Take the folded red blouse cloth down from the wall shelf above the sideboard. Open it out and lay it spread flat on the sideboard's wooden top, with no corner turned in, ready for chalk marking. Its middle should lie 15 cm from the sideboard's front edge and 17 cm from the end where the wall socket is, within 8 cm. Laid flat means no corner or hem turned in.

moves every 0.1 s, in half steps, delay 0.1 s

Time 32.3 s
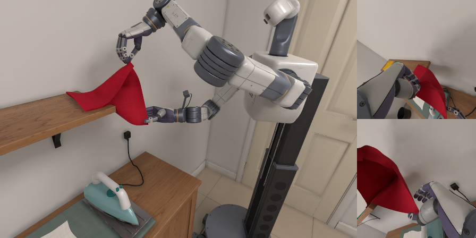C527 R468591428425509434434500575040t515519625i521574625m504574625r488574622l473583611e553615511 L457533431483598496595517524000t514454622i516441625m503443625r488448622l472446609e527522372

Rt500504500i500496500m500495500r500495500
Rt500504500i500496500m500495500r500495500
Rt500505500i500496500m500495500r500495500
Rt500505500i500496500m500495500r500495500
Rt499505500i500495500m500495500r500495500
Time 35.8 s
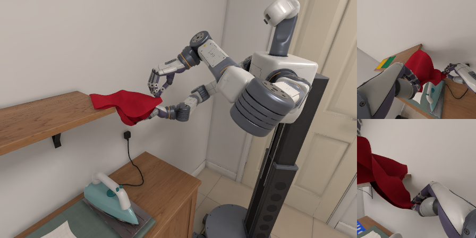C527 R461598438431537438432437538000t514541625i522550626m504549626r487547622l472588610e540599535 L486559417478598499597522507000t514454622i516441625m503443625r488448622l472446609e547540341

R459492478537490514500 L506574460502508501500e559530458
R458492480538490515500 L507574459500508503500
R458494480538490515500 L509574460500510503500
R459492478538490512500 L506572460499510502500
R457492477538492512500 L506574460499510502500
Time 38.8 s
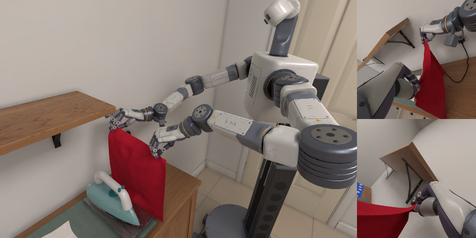C527 R438606428428558461450418472000t513543624i522550626m504551627r487547622l472588610e529582524 L491610396474597503596526490000t514454622i516441625m503443625r488448622l472446609e575555326

R565548592501500498500 L561544587500500497500
R564548587 L559548583499500494500
R563554584501498498500e547528589 L558552580
R560558581500498497500e548524581 L557556579499500494500
R557566582e551524573 L554562577499500494500
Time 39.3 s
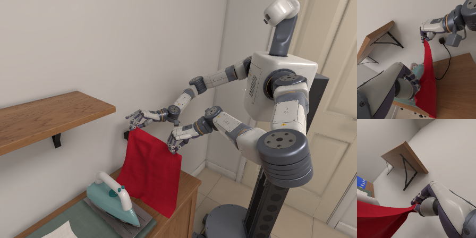C527 R454617450429558461449419472000t513543624i522550626m504551627r487547622l472588610e538589548 L506621417477597503597523491000t514454622i516441625m503443625r488448622l472446609e559564333

R557574579502500497500 L553570574500500493500
R555580575 L548578568500500493500
R551584570502500497500e554526545 L544584563499500492500e463572567
R549592566e549524535 L540588558499500492500e470568567
R544596563502500497500e543522526 L540590555499500492500e481568562
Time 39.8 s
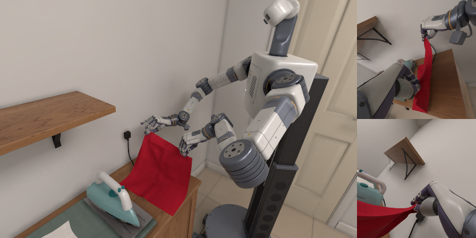C527 R468636470430560461447420471000t513543624i522550626m504551627r487547622l472588610e551596563 L518639435482598502598518491000t514454622i516441625m503443625r488448622l472446609e546582349

R545600558e539524518 L538594551499500492500e492568560
R541598556502500497500e532524510 L534596549499500492500e499564558
R542600552e528524502 L531598543500502493500e504558554
R538596546501500496500e522524496 L528594540500502493500e507552549
R536590540 L525586534500500493500e511546544
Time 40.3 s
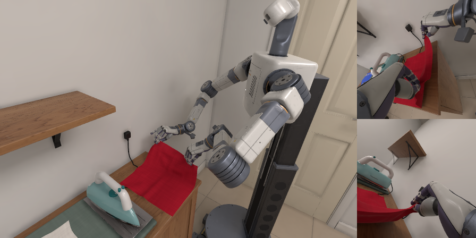C527 R479659484432562462446422469000t513543624i522550626m504551627r487547622l472588610e560602567 L527662448489599501599511490000t514454622i516441625m503443625r488448622l472446609e544598364

R530578534502500497500 L520576531500500493500e510540541
R525564527 L516562523499500494500e510530531
R518550520 L513548516e509522526
R509528511 L508526510
R505512503 L504510505501500498500
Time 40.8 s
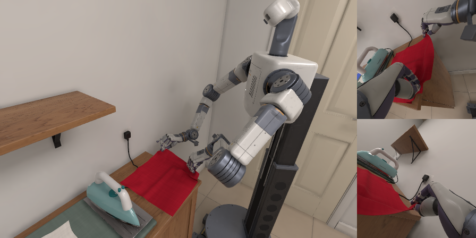C527 R486678492433564462444423469000t513543624i522550626m504551627r487547622l472588610e563607565 L532679455494600500599506490000t514454622i516441625m503443625r488448622l472446609e546607373

hold
hold
hold
hold
hold
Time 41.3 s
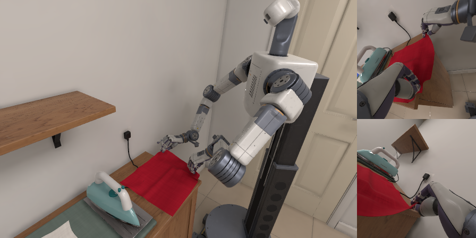C527 R487679493433564462444423469000t513543624i522550626m504551627r487547622l472588610e564607564 L533681455495600501599505490000t514454622i516441625m503443625r488448622l472446609e547607374

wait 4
Rl501501500 Lt506471483
Rt506530484i497483492m501489493r500503500l500499500 Lt505478488i504519492m501508496r500499500l500499500
Rt504510495i498498498m500500497r499507501l502487501 Lt502495498i504509497m501501499r499494500l500494500
Rt503492500i499511501m500510500r498515502l500479500 Lt500511502i503499500m501496500r500492500l500492500
Rt503488501i499510500m500510499r500509500l500484500 Lt498514503i500497500m500493501r500491500l500494500
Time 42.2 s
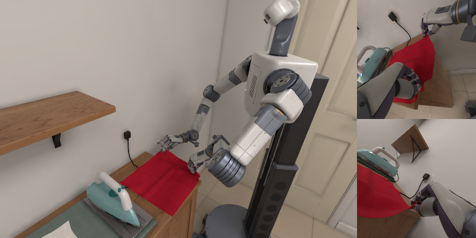C527 R486679493433564463444423469000t511544623i522552626m503554626r487551622l473580611e564607564 L533681455495600501599505490000t517455622i521441625m504444624r487445621l472443609e546607374

Rt505486501i499512499m501508498l500491499 Lt498515502i500496500l500495500
Rt501492501i500506499m500503499r501504499l500496500 Lt499508502
Rt500498500i500502500l501496499 Lt500502500i500499500
Rt499496500i500503500m500504500r500508500l500502499 Lt500503500i500496500m500497500r500496500l501495500
R502500501t500493500i500506500m500507500r500509500l501506499 L498496499t500506500i500493500m500493500r500493500l501492500
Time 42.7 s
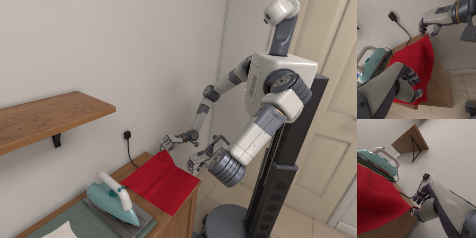C527 R486679493433564463444423469017t515531624i521563625m504563625r487561622l472566610e564607564 L533681455495600501599505490016t515469625i521438625m504438625r488438622l472437609e546607374

R505500506t500497500i500503500m500503500r500504500l500503500 L495488497t500503500i500497500m500497500r500497500l500496500
R517500514t500491500i500509500m500509500r500509500l500509500 L489466492t500512500i500489500m500488500r500489500l500488500
R528500522t500497500i500503500m500503500r500503500l500503500 L482444485t500503500i500497500m500497500r500497500l500497500
R540498530t500489500i500511500m500511500r500511500l500510500 L467434474496506502500t500514500i500486500m500487500r500488500l500487500e477456467
R546494535t500497500i500503500m500502500r500502500l500502500 L453440462492510501500t500502500i500498500m500498500r500498500l500498500
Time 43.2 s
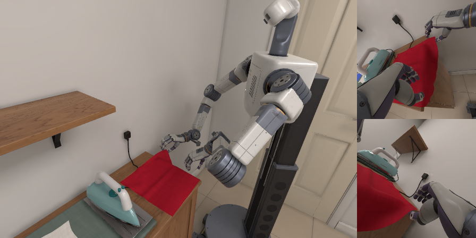C527 R490679496433564463444423469034t515522624i521572625m504572625r487572622l472574609e566607566 L530673453495600501599505490036t515478625i521428625m504428625r488427622l473425610e545605371

R553480542t500490500i500510500m500510500r500510500l501508500 L435462450486516502500t500513500i500487500m500487500r500487500l500487499
R557464547t500497500i500502500m500502500r500502500l500502500 L422486440484522501500t500502500i500499500m500498500r500498500l500495500
R564448552t500491500i500509500m500509500r500509500l501508500 L414500435482526502500t500513500i500487500m500487500r500487500l501491499e487434456
R565438553l500505500 L414506432480526503500t501502500i500498500m500499500r500498500l500497500e488436462
R547452538t500494500 L415508433480526503500t501513500i500487500m500487500r500487500l500493498
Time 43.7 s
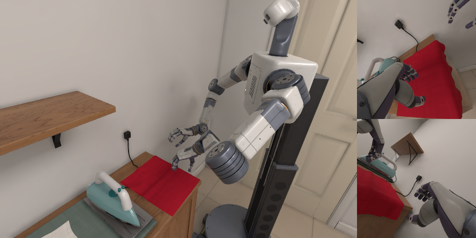C527 R504671507433564463444423468055t515512625i521582625m504582625r487582622l473584610e574600580 L512667439492599489596505473061t514491625i521415626m504415625r488415622l473412609e541590361

Rl500503500 L418512432480526503500t500504500i500497500m500497500r500496500l500498499
R502496501 L426518435482524505500t500513500i500488500m500487500r500488500l500490496
L438528439484520506500t500505500i500495500m500495500r500495499l500495498
L451536444485516507500t500510499i500490500m500489500r500490499l500492496
R502500501 L459540447485514507500m500494500l500495498e501496496
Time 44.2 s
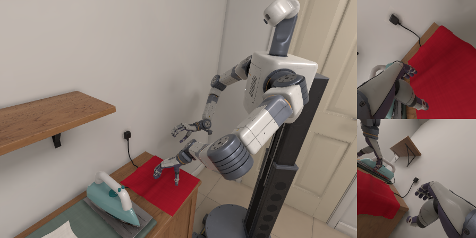C527 R508667510433564463444423468062t515508625i521585625m504585625r487586622l473588609e579594586 L494672423485596476589502454085t515503625i521403626m504403626r487403622l472403606e540581355

L464544447488514506500t500508498i500492499m500491500r500493500l500493496
L462542449488514506500r500495500l500497498
L476532461492510504500r500496500l500497499
L488514482496504502500l500500501
hold
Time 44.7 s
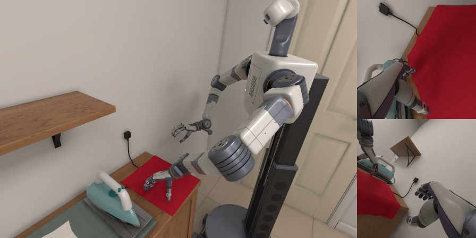C527 R509667510433564463444423469062t515508625i521585625m504585625r487586622l473588609e579595586 L486681411478593469583501444096t515512623i521396625m504394626r487394621l472396602e541581354

Ll500499500
hold
hold
hold
hold
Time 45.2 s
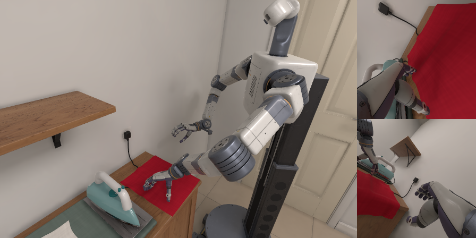C527 R509667511433564463444423469062t515508625i521585625m504585625r487586622l473588609e579595586 L486680411478593469583501445096t515512623i521396625m504393626r487393621l472395602e541581354

L500500503
R500500500
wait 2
Lt500501500
Lt500504498i500494497m500498498r500499500
Lt500512495i500486493m500491495r500494497l500498499
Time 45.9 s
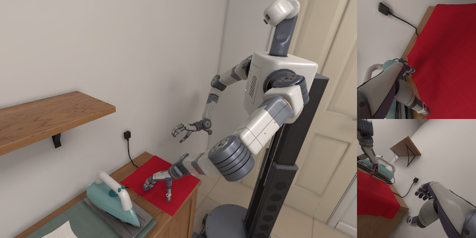C527 R509667510433564463444423469062t515508625i521585625m504585625r487586622l473588609e579595586 L486681412478593469583501445096t515512623i521396625m504393626r487393621l472395602e541581354

Lt500518489i500477486m500487491r500488493l499492494
Lt500519486i500478484m500480485r500480486l498485488
Lt500514488i500485488r500485489l498484485
Lt499507493i500492491m500489491
Lt498503497i500497496r500494495
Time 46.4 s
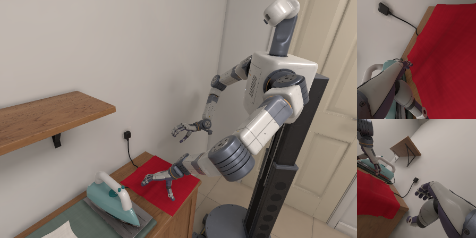C527 R509667510433564463444423469062t515508625i521585625m504585625r487586622l473588609e579595586 L486680412478593469583501445096t515535608i521372610m504373610r487374609l470380590e541581354

Lt500501499l499496495
hold
L501504498
L500510497
L500514497
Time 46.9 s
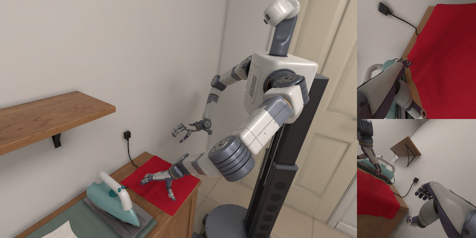C527 R509667510433564463444423469062t515508625i521585625m504585625r487586622l473588609e579595586 L486681411478593469583501445096t515536607i521370607m504369608r487369605l469376585e541582354

L500512497
L500512497
L500512497
L498512499
L498512496
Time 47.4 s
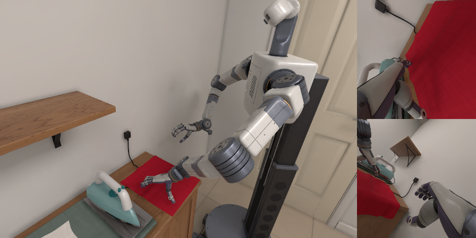C527 R509667510433564463444423469062t515508625i521585625m504585625r487586622l473588609e579595586 L486684411478593469583501445096t515536607i521370607m504369608r487369605l469376585e541583355

L500512497
L501512498
L500512500e497504508
L498512499e497506508
L499514502e498504506
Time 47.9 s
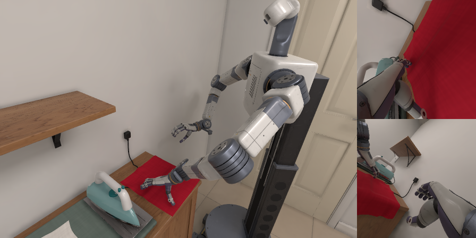C527 R509667510433564463444423469062t515508625i521585625m504585625r487586622l473588609e579594586 L486687410478593469583501445096t515536607i521370607m504369608r487369605l469376585e541585356

L500514500
L500512500
L500512500
L500512500
L500498500t501500500
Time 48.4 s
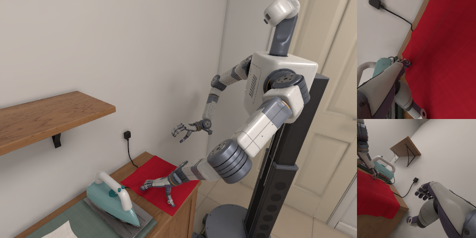C527 R509667510433564463444423469062t515508625i521585625m504585625r487586622l473588609e579594586 L485690411478593469583501445096t514537606i520370607m504369608r487369605l469376585e541587357

hold
Li502501500
Li501500500
hold
hold
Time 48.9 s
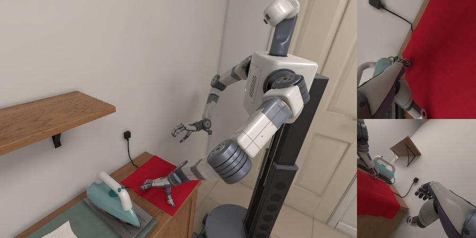C527 R509667510433564463444423469062t515508625i521585625m504585625r487586622l473588609e579595586 L485689410478593469583501445096t515537606i521370607m504369608r487369605l469376585e541587357

hold
L500502500
L498504496501502498500
L490504483
L480504469i500501500
L473504462500500500500
